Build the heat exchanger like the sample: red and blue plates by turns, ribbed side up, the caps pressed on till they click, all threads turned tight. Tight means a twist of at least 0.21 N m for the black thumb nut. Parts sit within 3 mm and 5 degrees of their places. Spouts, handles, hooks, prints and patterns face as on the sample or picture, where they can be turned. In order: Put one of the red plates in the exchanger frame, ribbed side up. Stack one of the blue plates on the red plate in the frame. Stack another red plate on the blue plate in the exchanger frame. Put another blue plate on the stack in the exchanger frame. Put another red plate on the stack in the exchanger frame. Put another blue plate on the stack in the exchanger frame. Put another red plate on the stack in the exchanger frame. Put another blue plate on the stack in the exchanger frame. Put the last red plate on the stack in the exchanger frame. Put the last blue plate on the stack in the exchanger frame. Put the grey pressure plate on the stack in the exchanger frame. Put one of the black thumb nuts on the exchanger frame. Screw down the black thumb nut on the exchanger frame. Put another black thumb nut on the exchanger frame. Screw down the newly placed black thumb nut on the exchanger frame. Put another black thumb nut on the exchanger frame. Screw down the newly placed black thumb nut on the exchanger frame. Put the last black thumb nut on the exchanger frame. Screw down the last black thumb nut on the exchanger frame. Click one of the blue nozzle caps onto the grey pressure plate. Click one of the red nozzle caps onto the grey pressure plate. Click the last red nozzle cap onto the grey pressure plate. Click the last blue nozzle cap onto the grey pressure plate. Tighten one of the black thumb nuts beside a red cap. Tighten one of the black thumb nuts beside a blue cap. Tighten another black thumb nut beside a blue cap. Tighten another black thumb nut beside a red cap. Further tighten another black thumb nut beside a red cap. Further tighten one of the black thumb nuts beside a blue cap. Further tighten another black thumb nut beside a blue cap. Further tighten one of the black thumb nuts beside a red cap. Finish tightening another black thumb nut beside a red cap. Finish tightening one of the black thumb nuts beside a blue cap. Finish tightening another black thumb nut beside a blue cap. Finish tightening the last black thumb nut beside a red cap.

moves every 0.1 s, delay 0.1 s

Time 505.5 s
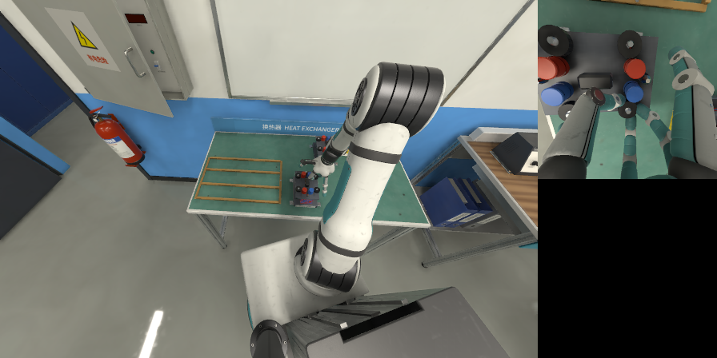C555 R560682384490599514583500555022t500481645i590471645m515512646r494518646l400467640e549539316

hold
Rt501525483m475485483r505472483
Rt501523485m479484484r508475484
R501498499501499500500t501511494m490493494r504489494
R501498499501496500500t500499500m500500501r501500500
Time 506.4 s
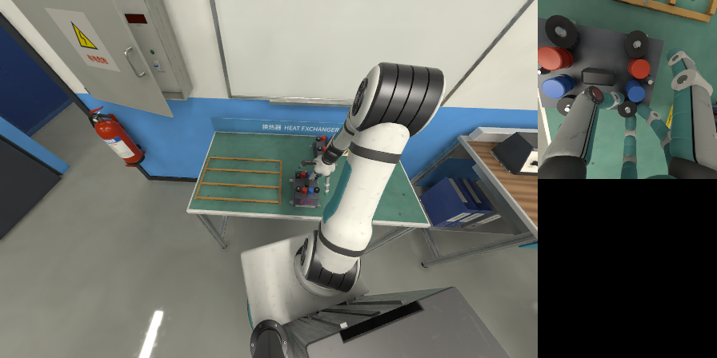C555 R560682384489598513575500566027t500478646i589471646m517514647r493519646l400467640e549539316

R500488499500499500500t500495499i505498498m503506499r496505499l498499498
R500484499t500497500i513496493m499504500r496501500l494498495
R497482497499495499500t500497501i513496492m499504500r495501501l492497493
R493481493498489498500t500500501i515495489r496499501l492498494
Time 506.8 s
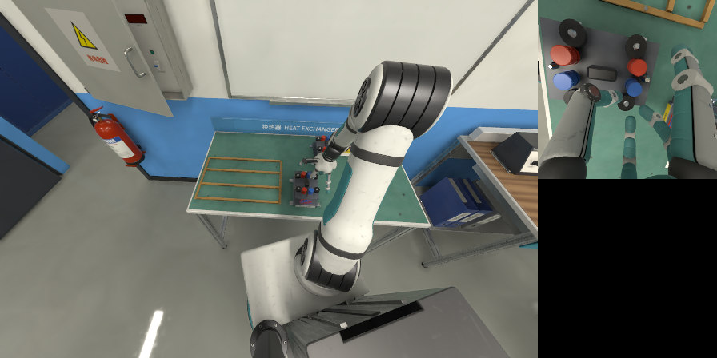C555 R560676384489599513573500568034t500475645i596469642m517518646r490522646l400467640e549538313

R485486488496478495500i511496492m498502500r497499501l493498494
R477494483495466492500t500501501i510497492l495499496
R472499479495459490500t500500501i506498495l492498493
R470499477496456489500r499500500l492497492
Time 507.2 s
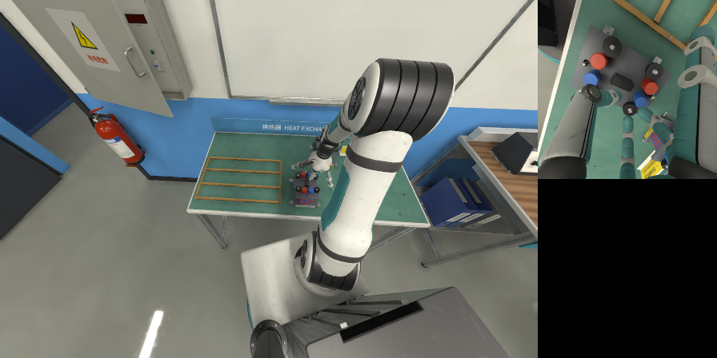C555 R552672378495600503541499591034t500475646i610464632m515520646r486521647l395466636e544535308

R470499476498456488500i503499497
R472499477500458488500l496499496
R477501481501465490500l496499496
R483504485501474493500i503499497
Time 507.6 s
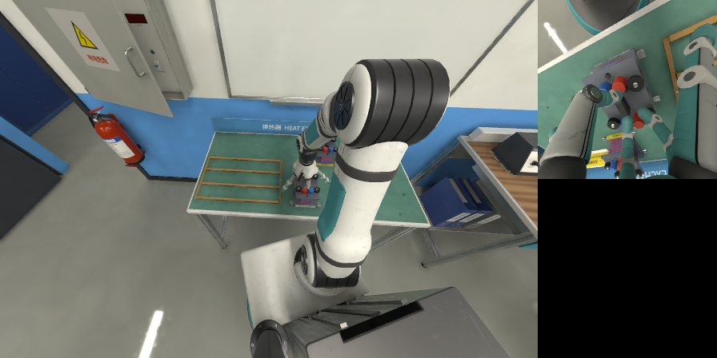C555 R540672369512599503478499598035t500475647i611464631m515520646r485521647l391465633e537532302

R490508491501484496500
R496512496500493499500
R500510499
hold
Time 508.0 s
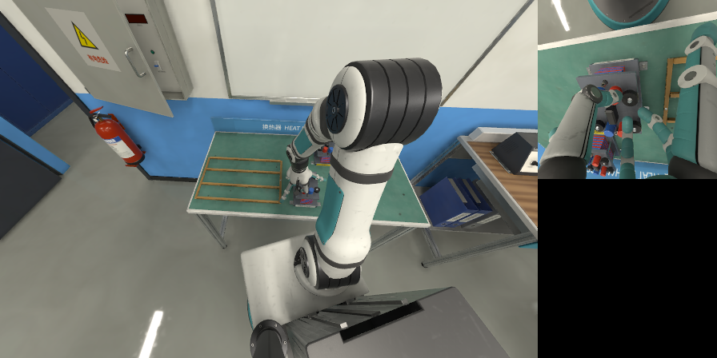C555 R536676366516598507458500591035t500474647i612464630m515520646r485521647l391465632e534532301

hold
R500504499
R500509499
R500510499
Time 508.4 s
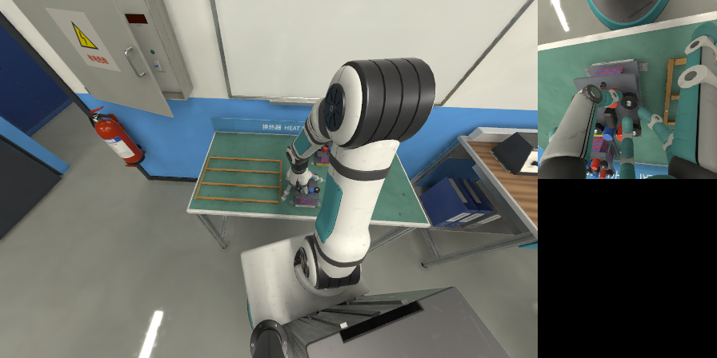C555 R536678366516599507459500591035t500474647i612464630m515520646r485521647l391465632e534532303

R501508499r500499500
R501506499
R501504499t500502500i501500499m500500501r501498500l497499497
Rt500505500m498497501r503496500
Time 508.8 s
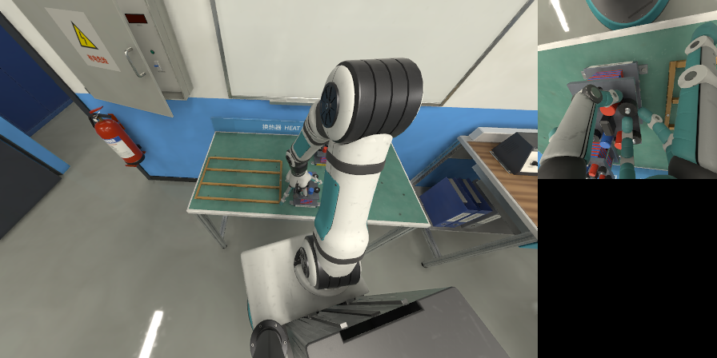C555 R536681365516599507459500591034t500475647i612464630m515520646r485520647l391465632e533534306

Rt500505500r503496500
Rt500506500m497495500r503496500
Rt500505500m496495500r501499500
Rt500505497m496495497r503495497
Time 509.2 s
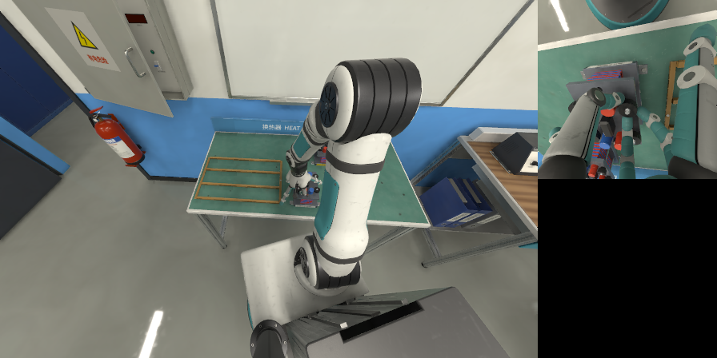C555 R536682366515599507459500591027t500480647i611464631m513518648r487518647l391465633e533534307

Rt500516490i499500500m490487491r510487491l499500499
Rt500521486i496501503m488483487r513482488l503501502
Ri494502505l505502504
Ri495502504m488484489l505501504
Ri497501502r512484489l503501502
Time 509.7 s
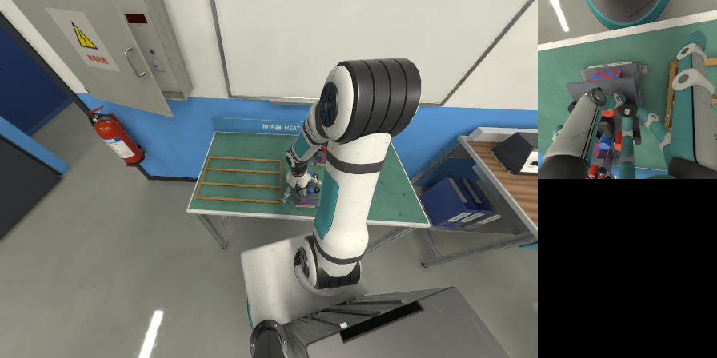C555 R536682366515599507459500591023t500481646i604466637m512516647r488516646l396466637e533534307

R501499499500502500500i498500501l501500501
R501499499500505500500
R500499499500512500500i502499499l503501502
R500499500500519500500l502501501
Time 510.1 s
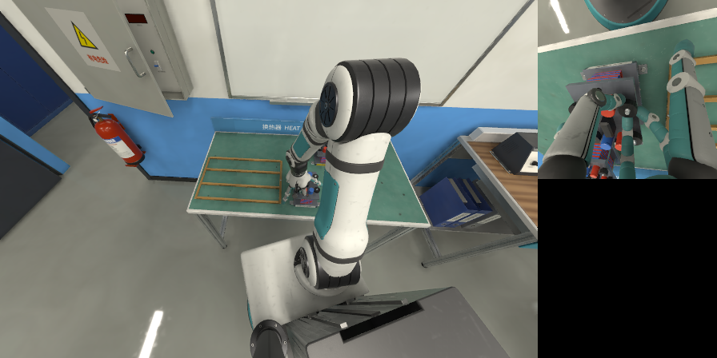C555 R536682366516599506462500593023t500482646i597468642m512516647r489517646l399467639e533534307

R501499500500526500500
R501499500500530500500t500523485m484484487r510480487l502501501
R500499500500530500500t500525483m481483485r510477486l504501502
R500499500500527500500t500521488i499501500m483487489r507481490l505501503
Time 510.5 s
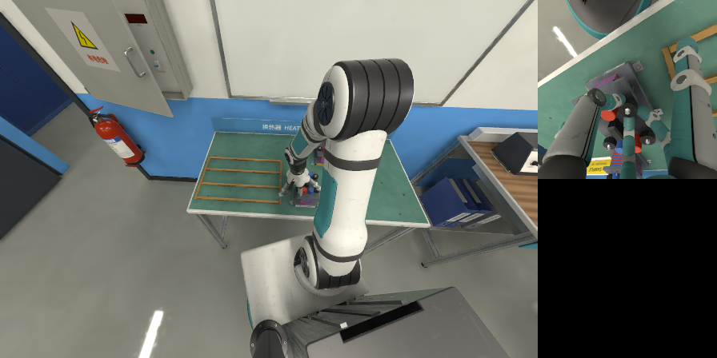C555 R536682366517599500497500600023t500482646i600467640m515514646r491518646l402468641e533535310

R501499500500522500500t500521487r508480489
R501499500500518500500t500524484i498501501m482485486r509478486l504501502
R501499499500512500500t500527481i495502503m480483484r511476484l502501501
R501499499500507500500t500528480i494502503m479482483r511475483
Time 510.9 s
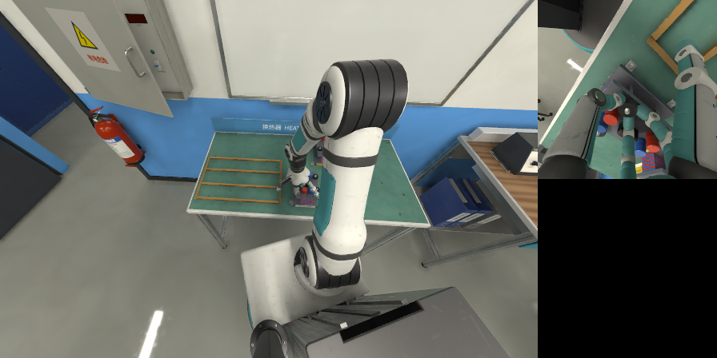C555 R536682366516599495531500595023t500481646i598468641m514514646r491517646l407469644e533536312

Rl501501500
Ri496501502m479483484
R501499499500501500500i496501502l502500500
Rt501528481l502500501
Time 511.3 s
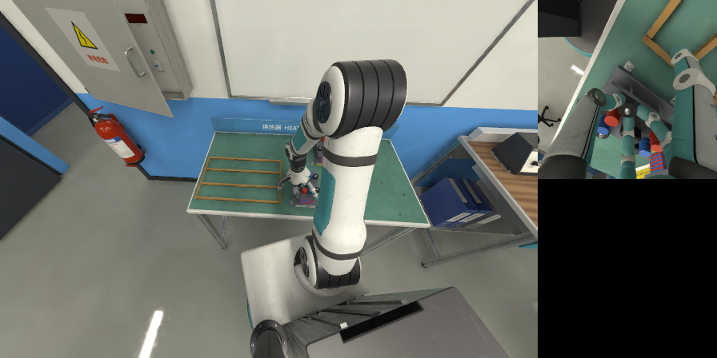C555 R536682366516599494536500593022t500482646i592470644m514514646r491517646l409471644e533536312

Rt501522486i499500501m483487488r510481488
R501498499500498500500t500508496i501500499m494495497r503493497l499500500
R501498499500494500500t500499500i502499499m501500500r499500500
R500499499500489500500r499500500
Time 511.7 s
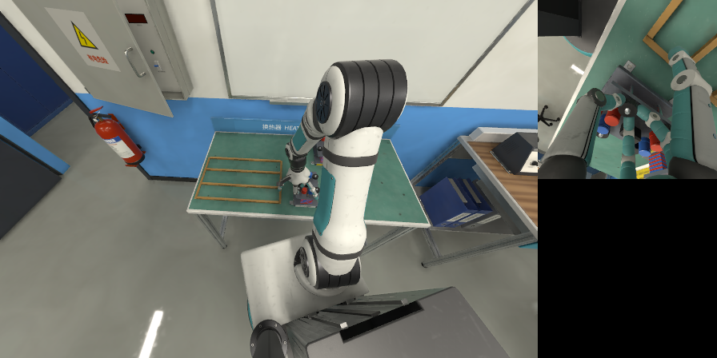C555 R536682366516599494534500594024t500481646i590471645m514515647r490518647l410471645e533536312

R500499499500487500500t500500499m500500499r499501499
R501496499500491500500t500500499m500500499r500501499
R501492499t500498499m501502499r499502499
R501487499t500494500i507498496m503506500r496505500l492498496
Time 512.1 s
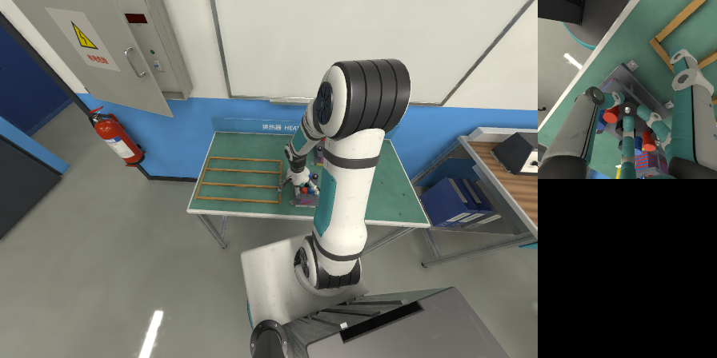C555 R536681366517599496520500598028t500479646i592470644m515516646r489519646l410471645e533536310

R501484500500499500500t500497500i511497493m501503500r498501500l488496493
R501485504500492500500i513496492m500502501r498501501l487496492
R501489510500483500500i513496491m498500500l489496492
R502494519500470500500i510497492r499499500l490497492
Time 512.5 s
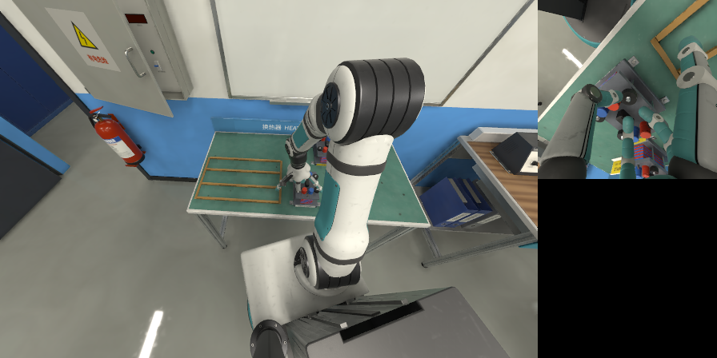C555 R536675367517598498512500599035t500475646i603467637m517520646r486521646l398467638e533534306

R503498525500459500500t500499501i507498494m499500500l492497493
R504499527500455500500l494498495
R504499527501455500500
R503499523501462500500i503499497
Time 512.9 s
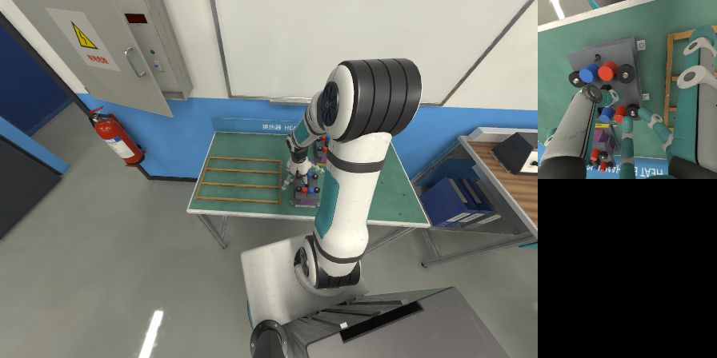C555 R537674378515599508454500589035t500474647i611464631m515520646r486520646l388464630e534534308

R502500517500470500500l500500499
R502503510500481500500
R502507504501491500500i502499498l499500499
R501506501l496499496
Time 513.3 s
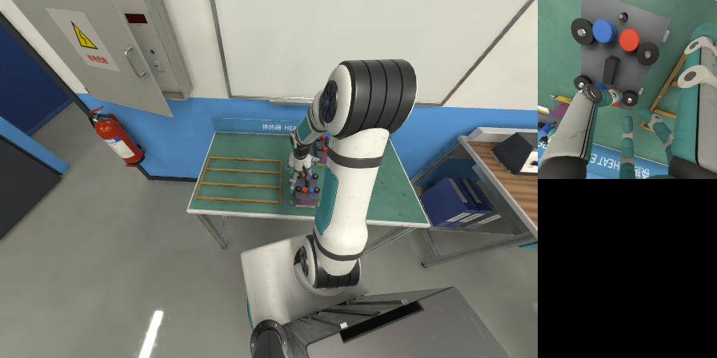C555 R538675385511599513424500565035t500474647i611464631m515520646r486520646l390464632e535536311

Rl496499496
Ri501500499
Rl497499497
R500500499l498499498
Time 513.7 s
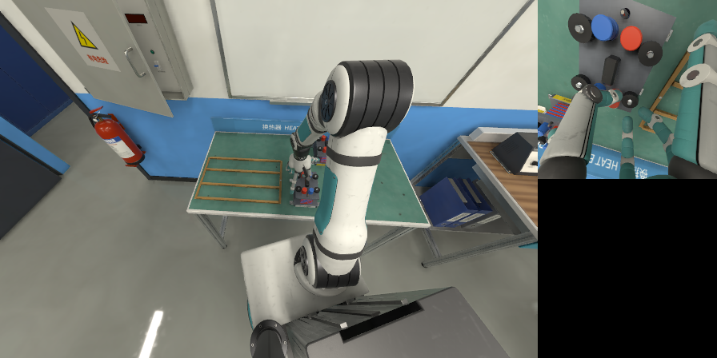C555 R538676386511598514423500564035t500474647i613463629m515520646r486520646l390464631e535536312

R500504499
R500508498l497499497
R500510498i502499498
R501509499t500501499m499500500
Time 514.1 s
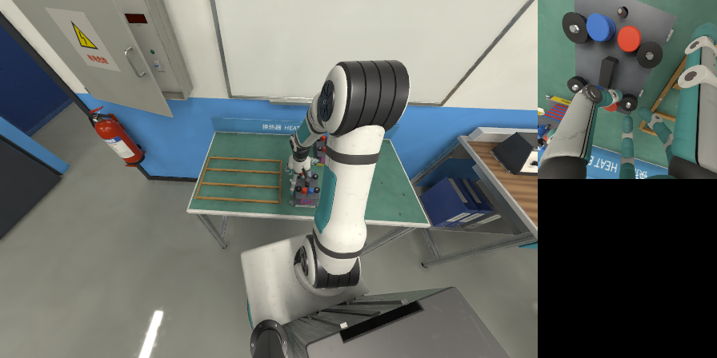C555 R537679385511598514423500564035t500474647i611464631m515520646r486520646l389464631e535537313

R501506500
R501503499t500502500i500500499r500499500l499499498
Rt500504500m497497500r502497500
Rm497496500
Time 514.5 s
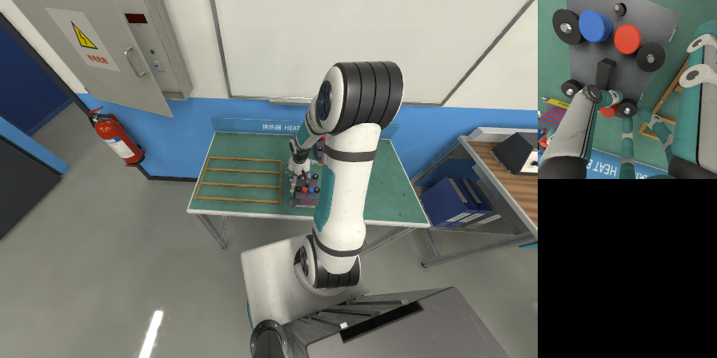C555 R538682385511598514423500564033t500476646i612464630m515520646r486520646l389464631e535538316

Rt500505500r503497500
Rt500504500r503496500
R501500499t500505500m500500499r500501500l496499496
Rt500509495i503499497m494492495r505493495l497499497
Rt500519487i501500500m488483489r511484489l499500500
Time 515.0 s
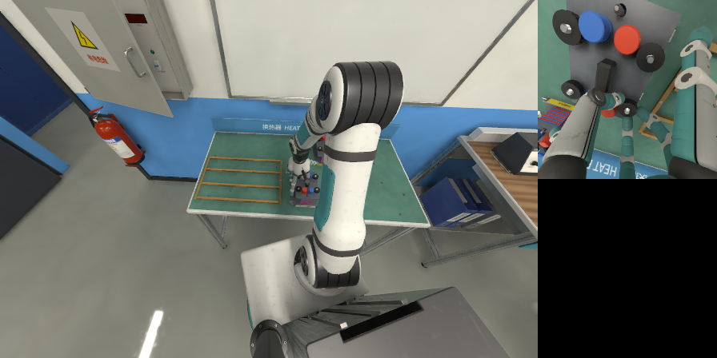C555 R538682385511598514423500564027t500480647i609465633m513518647r487518647l391464633e535538316

Rt500527480i497501502m483476483r516477483l503501502
Ri495502504l505502504
Ri494502505m485478484r515479484l506502505
R500499499500502500500i494502504l506502505
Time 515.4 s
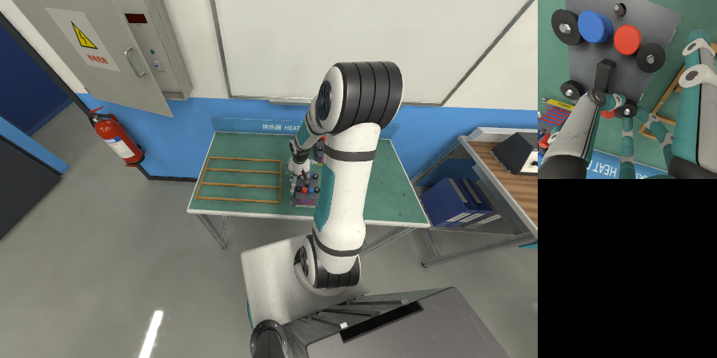C555 R538682385511598514423500564023t500482645i606466635m511516646r488516646l394465635e535538316

R500499499500504500500i494502504l506502504
R500499500500511500500m485479484l503501502
R500499500500519500500i494502504l501501501
R500499500500525500500i494502504l503501502
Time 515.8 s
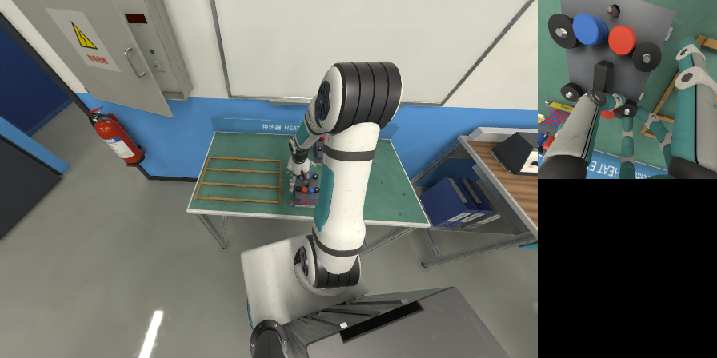C555 R537682385512598513429500570023t500482645i599468640m512516646r489517646l401468640e534539316

R500499500500527500500m482481485l503501502
R500499500500526500500m480483485r510477485l501500500
R500499500500525500500i499500500m478485485l501500500
R500499499500523500500m477486485r506475486l502501501
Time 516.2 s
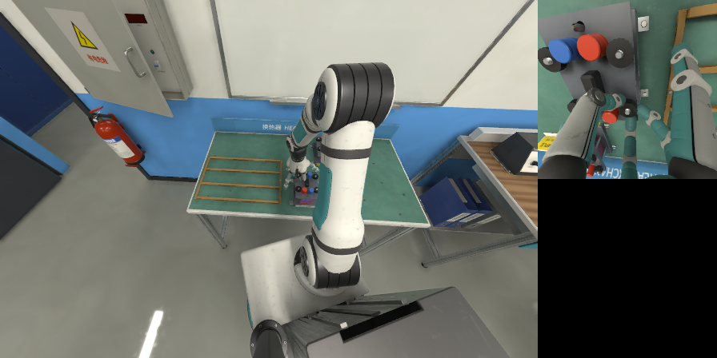C555 R537682385516598507459500591023t500482645i594470644m516512645r494519645l403468642e533540318

R500499500500520500500m476486485l504501502
R501499500500515500500t501526482i498501501m476487485r505473485l504502502
R502499500500511500500t501526482i497501501m477489487r504472485l504501502
R503499500500508500500t501526482m477490487r504471484l504501502
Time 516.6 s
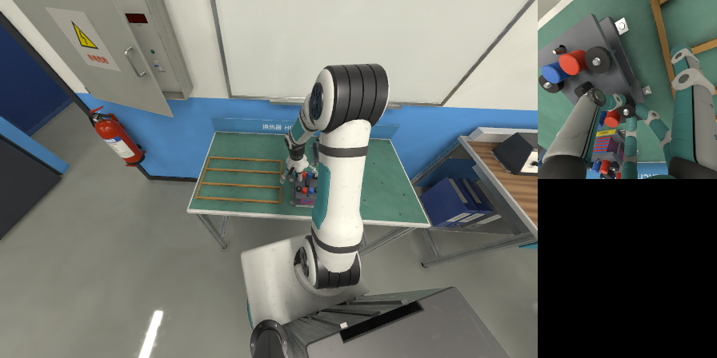C555 R537682385517598502487500599021t500482645i593470644m515510645r494520645l406469643e533541320

R503499500500506500500t501526482i497501501m476491487l504501502
R503499500500504500500t501526482m476492487
Rt502526482r504470483
Rt502526482m477494488r504469483
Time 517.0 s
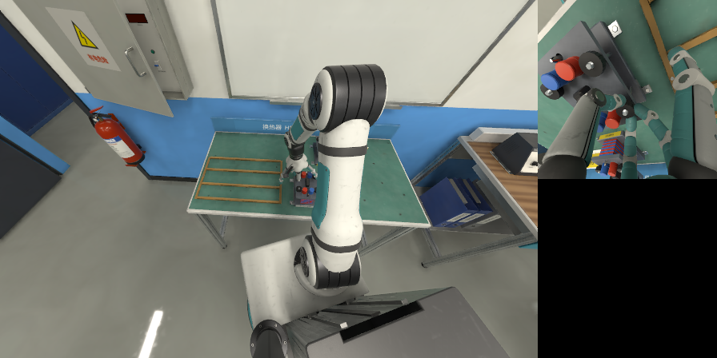C555 R537682385517598501496500600020t500483645i589471645m513509644r493520645l410471645e533541321

Rt502526481r503469482
R501499499t502526481m477495488r504468482
Rt502526481
Rt502525483m478496489r505467481
Rt502524482r505467480
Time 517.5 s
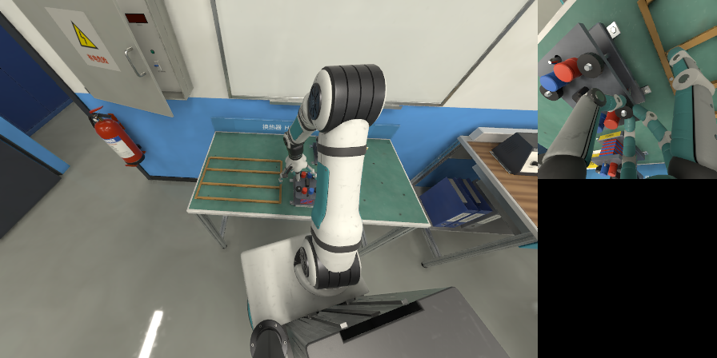C555 R536682385517598501496500600019t500483644i589471645m511509644r491520646l411471645e533541321

Rt502522485m483494491r508469481
R506499499500498500500t501511494m491498497r505487494
R507498499500495500500t500499500m501500500r501500500
R507498499500491500500r499500500
R506499500500487500500m499501499r498500500
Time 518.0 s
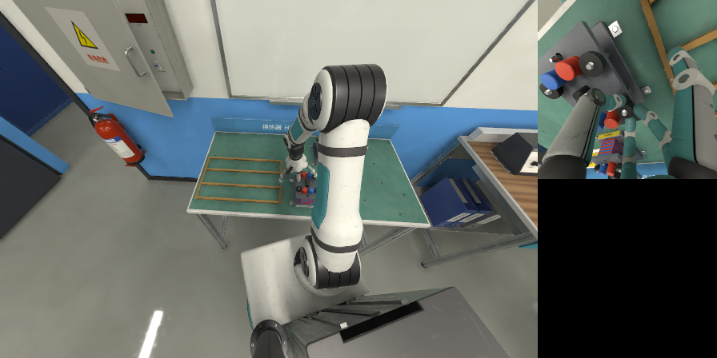C555 R537682385517598501492500600022t500482645i589471645m513510645r492521646l411471645e533541320

R505497500500489500500t500500499
R503494499t500499500m497501499r498501500
R502489500t500495500i504499498m499505499r496504500l496499498
R502484500t500497501i512496494m497504499r498499500l488496493
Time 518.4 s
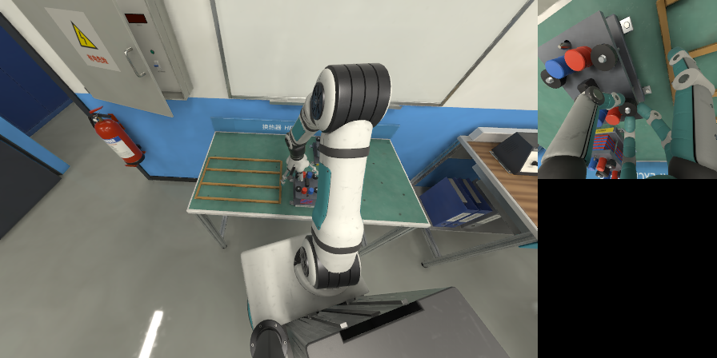C555 R537681385517598503479500598028t500480645i589471645m518513646r490521646l411471645e533540319

R503481499500500501500m497506499r498500500
R505480499500501502500t500499501i513496492m499504501r499498501l487496492
R511486499499505504500i510497493m500503501r498499500l489496492
R519494499499509508500t500498500i509497493m501502501l490497492
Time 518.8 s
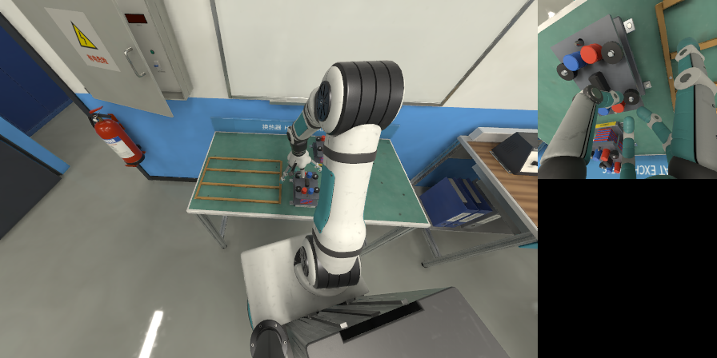C555 R538673385516599503480500598032t500477646i601467639m514518645r487522646l399467638e534537314

R526499498499511511500i507497494
R529499498499512512500t500499500i505498495
R530499498500513512500l496499496
R529499498500513512500
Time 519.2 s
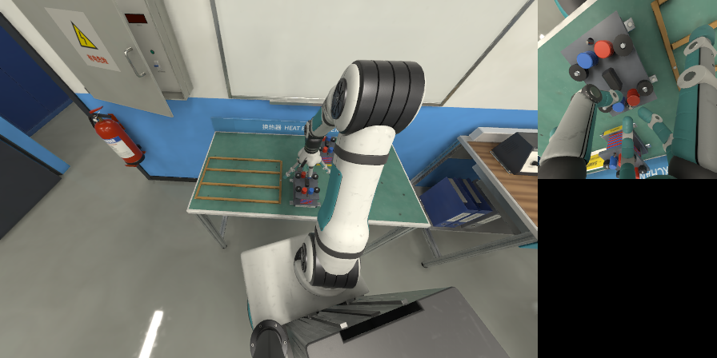C555 R548672385501600500496500600034t500475646i610464631m515520646r486521646l391465633e541537313

R526501497500512510500
R522504497501510508500i503499498l498499498
R515508498501507506500
R508512499501504503500i504499496
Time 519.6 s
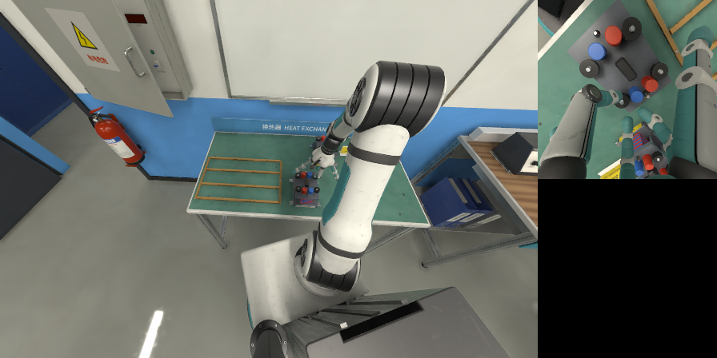C555 R558673384486599502513500599034t500475646i609464632m515520646r486521646l392465633e548538314

R503509499i502499498l496499496
R501503499500500500500
R500500498
Rl498499498
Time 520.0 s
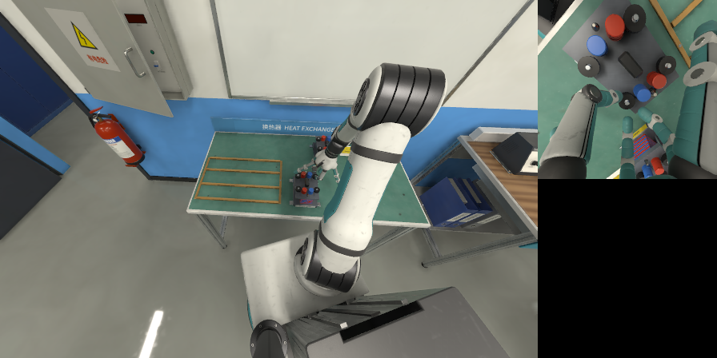C555 R560677384483599503517500599034t500475646i613463629m515520646r486521646l392465633e550540316

R500499499
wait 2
R499499499l496499496
hold
Rl497499498
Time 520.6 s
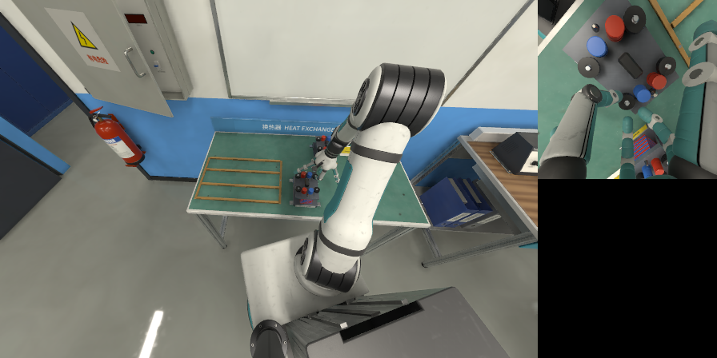C555 R560677384483599503517500599034t500475646i613463629m515520646r486521646l392465634e550540316

hold
Rl496499496
R500500499l496499497
R500505499
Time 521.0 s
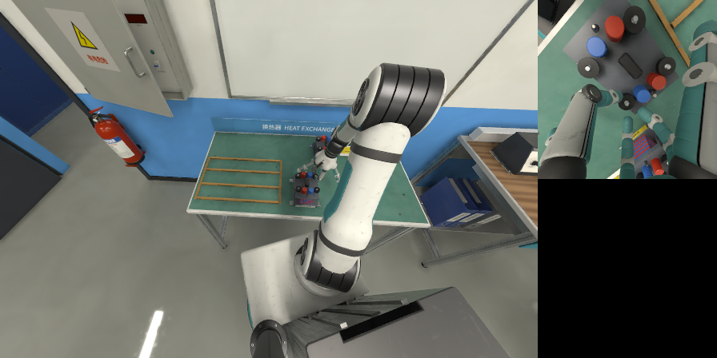C555 R560677384483599503517500599034t500475646i613463629m515520646r486521646l389464631e550540316

R500509499
R500510499
R500508499m500501500
R500505499t500503499i499501501m498498499r501497499l500500499
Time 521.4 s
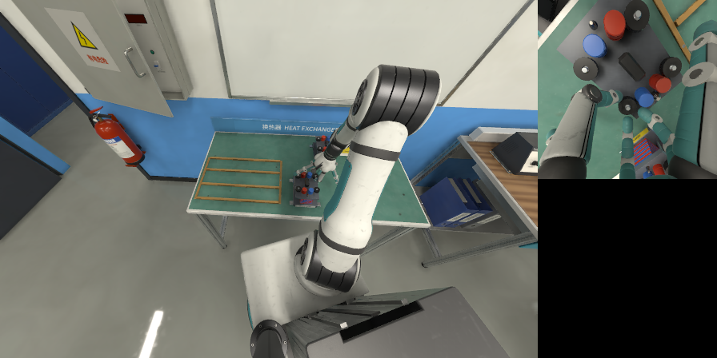C555 R560680384483599503517500599034t500475646i613463629m515520646r486521646l388464630e551541319

R500502499t500501500i500501500m499499500r500499500l499500499
Rt500504501m498497501r502497501
R500500499t500503501i501500499m498498501r502497501l497499497
Rt500504500m498497500
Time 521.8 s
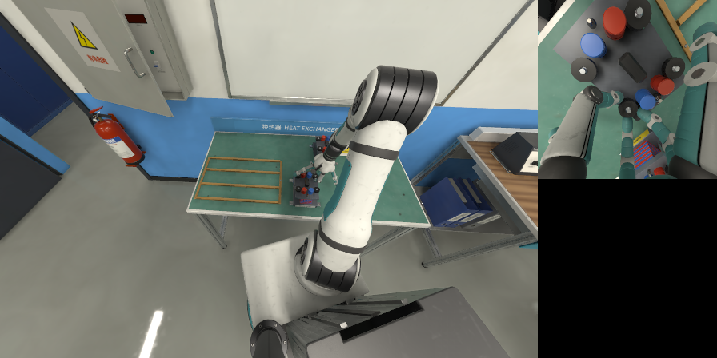C555 R560682384483599503517500599030t500477647i612464630m514519647r486519647l390465632e551542320

Rt500505500m497496500r503495500
Rt500501500m500499500r504495500
Rt500508496i499500501m495494496r505493496l498499498
Rt500520488i495501504m489485490r511486489l501500500
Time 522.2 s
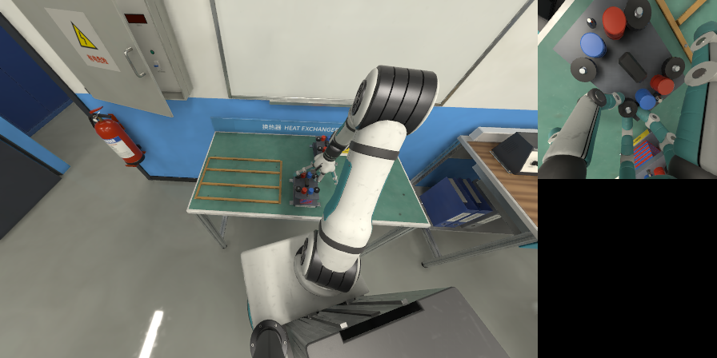C555 R560682384483599503517500599026t500479648i613464629m513518647r488516648l390464632e551542320

Rt500527481i494502505m485479484r515480483l504501503
Rt500521487i494502505m488484489r511484488l506502505
Rt500520488i494502505m489485490r511485490l505502504
R500498499t500519488i494502505l503501502
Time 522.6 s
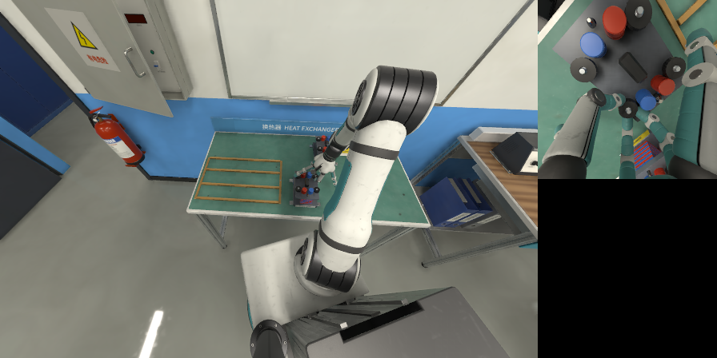C555 R560682384483599503517500599023t500481646i607466634m512517646r489516646l397467638e551542320

Ri494502504r511485489
R500498499500502500500i494502504
R500498499500507500500i493502504l498499499
R500498499500514500500i493502504
